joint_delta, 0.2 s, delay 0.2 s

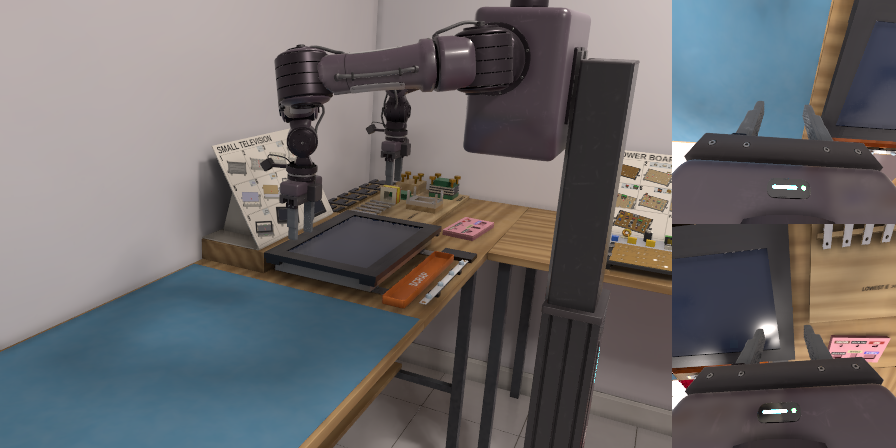R joints 85 62 -104 72 -72 3 101, 503 -461 168, 0 0 -100, 0 -100 0, 56. L joints 83 30 -101 90 -75 -7 150, 484 120 161, 0 0 -100, 0 -100 0, 56. Torso joints 891. Base. Camera -223 1308 604, 44 -85 -29, -88 -47 3

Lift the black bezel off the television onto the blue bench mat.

R492497500497508499500500 L484340521379481502541500 B500500500
